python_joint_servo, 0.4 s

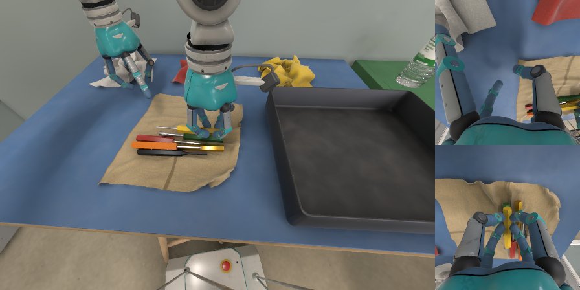R joints 75 24 -89 95 75 -74 -31, 377 -34 41, -1 0 -100, -50 87 0, 15, tips 0 -14 122, 14 0 122, 0 14 122, -14 0 122. L joints 72 24 -77 53 -94 72 -24, 565 130 46, -1 -9 -100, 42 -90 8, 28, tips 0 21 123, 96 0 109, 0 -21 123, -96 0 109. Torso joints 491. Base. Head -9 52. Camera 151 -11 278, 61 -9 -79, -15 -99 0
right.servo_j([1.304, 0.413, -1.546, 1.665, 1.308, -1.288, -0.542])
right.gripper.move(0.015)
right.move_thumb(0.000, -0.014, 0.122)
right.move_index(0.014, 0.000, 0.122)
right.move_middle(0.000, 0.014, 0.122)
right.move_ring(-0.014, 0.000, 0.122)
left.servo_j([1.259, 0.426, -1.337, 0.925, -1.643, 1.262, -0.421])
left.gripper.move(0.028)
left.move_thumb(0.000, 0.021, 0.123)
left.move_index(0.096, 0.000, 0.109)
left.move_middle(0.000, -0.021, 0.123)
left.move_ring(-0.096, 0.000, 0.109)
torso.move(0.491)
base.move(0.000, 0.000, 0.000)
head.move(-0.150, 0.902)

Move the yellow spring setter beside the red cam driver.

right.servo_j([1.286, 0.404, -1.561, 1.678, 1.283, -1.280, -0.523])
right.gripper.move(0.000)
right.move_thumb(0.000, -0.001, 0.115)
right.move_index(-0.005, 0.000, 0.110)
right.move_middle(0.000, -0.006, 0.110)
right.move_ring(0.006, 0.000, 0.110)
